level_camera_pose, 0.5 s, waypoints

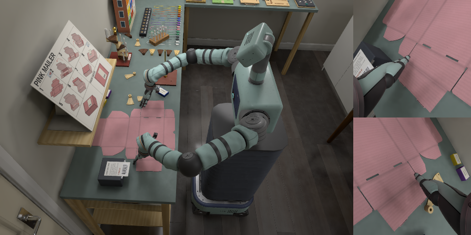R -114 1156 1060, 49 86 9, -85 50 -15, 24, tips 47 87 63, 22 118 85, 3 129 85. L -110 1156 639, 49 87 -8, 85 -50 -14, 25, tips 47 -87 63, 22 -121 81, 3 -129 85. Base. Camera 2042, 2 78 63, 100 -2 0
R471789515549586509415550485024t500500500i500500500m500500500 L472789410549587492585450486025t500500500i500500500m500500500 B500500500

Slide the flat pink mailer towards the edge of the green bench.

R472790515549586509415550485023i501502497 L473790410549587492585450486025m501500500
